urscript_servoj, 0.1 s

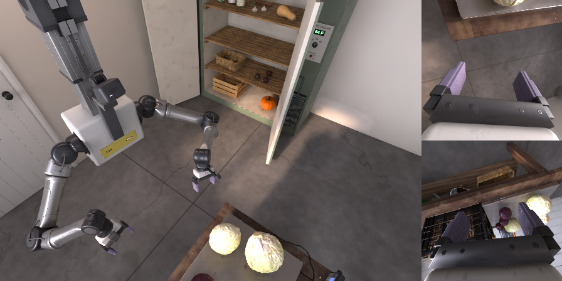R joints 35 47 -25 123 -119 100 40, 479 -267 273, 33 21 -92, -14 98 17, 94. L joints 62 46 -62 111 -113 82 46, 538 187 254, 28 -23 -93, -23 -96 17, 94. Torso joints 392. Base. Camera 992 -257 1295, -46 49 -74, 73 69 1
servoj([0.6137, 0.8151, -0.4372, 2.1537, -2.0782, 1.7480, 0.7048]) # right
rq_move(0) # right
servoj([1.0823, 0.7981, -1.0854, 1.9296, -1.9684, 1.4394, 0.8096]) # left
rq_move(0) # left
set_torso([0.392])
set_base([0.000, 0.000, 0.0000])

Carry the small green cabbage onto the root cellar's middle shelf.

servoj([0.6624, 0.6405, -0.4744, 2.0396, -2.2382, 1.7157, 0.9648]) # right
servoj([1.0469, 0.7567, -1.0278, 1.8161, -2.0208, 1.3597, 1.0148]) # left
